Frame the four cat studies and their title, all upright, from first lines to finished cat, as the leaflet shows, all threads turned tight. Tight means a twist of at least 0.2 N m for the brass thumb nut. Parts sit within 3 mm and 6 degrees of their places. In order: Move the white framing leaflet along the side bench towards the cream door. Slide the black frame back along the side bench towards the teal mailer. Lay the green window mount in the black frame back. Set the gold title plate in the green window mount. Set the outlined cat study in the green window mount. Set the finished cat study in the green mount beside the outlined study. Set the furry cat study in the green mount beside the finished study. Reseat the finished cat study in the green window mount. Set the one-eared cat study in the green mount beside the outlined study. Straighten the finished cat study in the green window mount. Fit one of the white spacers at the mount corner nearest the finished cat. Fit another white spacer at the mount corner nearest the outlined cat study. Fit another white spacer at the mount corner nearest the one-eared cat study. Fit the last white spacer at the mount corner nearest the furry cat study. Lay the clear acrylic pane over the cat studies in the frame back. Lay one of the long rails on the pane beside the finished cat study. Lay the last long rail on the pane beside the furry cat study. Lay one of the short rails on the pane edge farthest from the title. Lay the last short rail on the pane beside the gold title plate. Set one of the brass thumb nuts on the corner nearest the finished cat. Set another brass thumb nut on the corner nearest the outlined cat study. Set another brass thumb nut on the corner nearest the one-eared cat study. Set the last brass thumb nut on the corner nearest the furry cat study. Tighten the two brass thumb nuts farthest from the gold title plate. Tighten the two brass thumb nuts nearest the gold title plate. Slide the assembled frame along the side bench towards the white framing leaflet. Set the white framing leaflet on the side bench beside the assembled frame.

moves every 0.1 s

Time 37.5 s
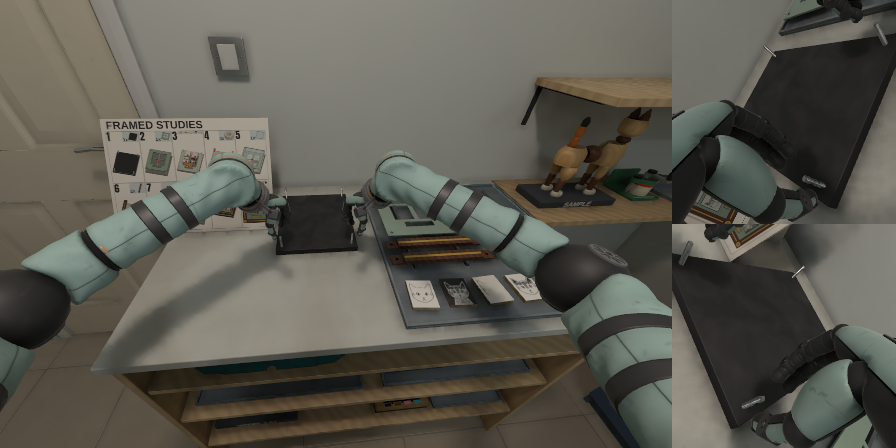C538 R513596374500600499449501586030t513518604i518561605m503561605e579561304 L468595370500600499464499407030t513482604i518440605m504439605e413561292 E494527

R499507506 L500509507
R500501501
hold
hold
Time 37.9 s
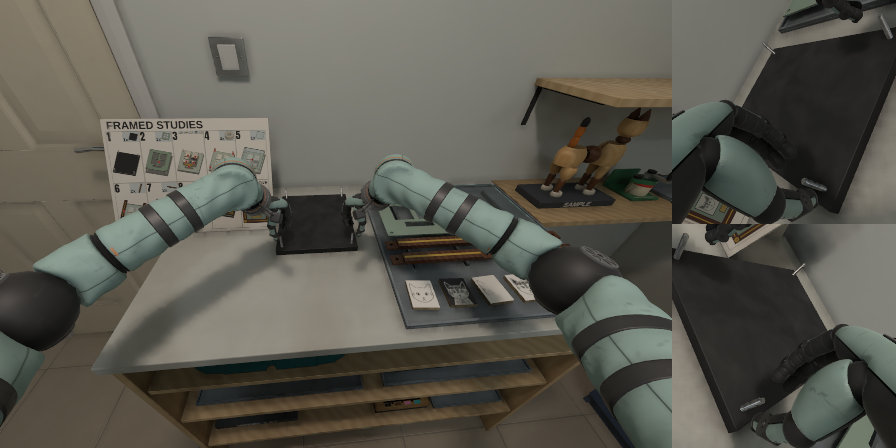C538 R513598376500600500449500586030t513518604i518561605m503561605e577562304 L468598372500600500464500407030t513482604i518440605m504439605e414562292 E494527

hold
hold
R499504500 L498504500
R498510500 L498510501
R498512500 L498512500
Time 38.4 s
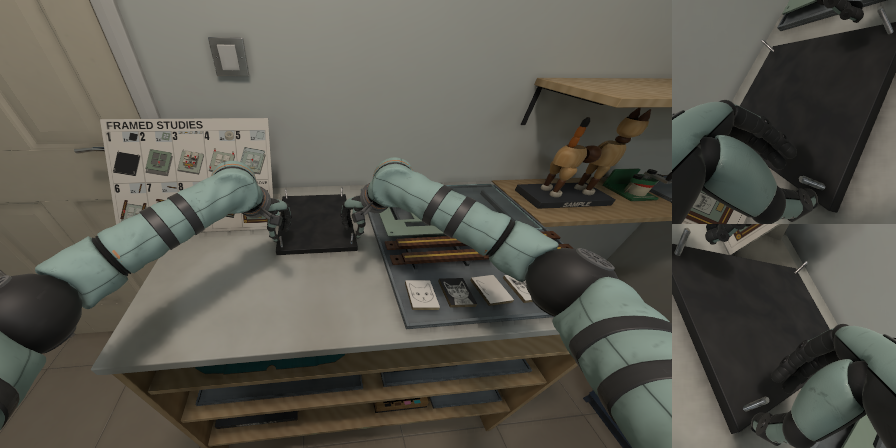C538 R512601376500600500449500586030t513518604i518561605m503561605e577564304 L468600373500600500464500407030t513482604i518440605m504439605e415564292 E494527

R499512500 L499512499499500500500
R500511499 L500511499
R500509498 L500510499
R500505498 L500506498
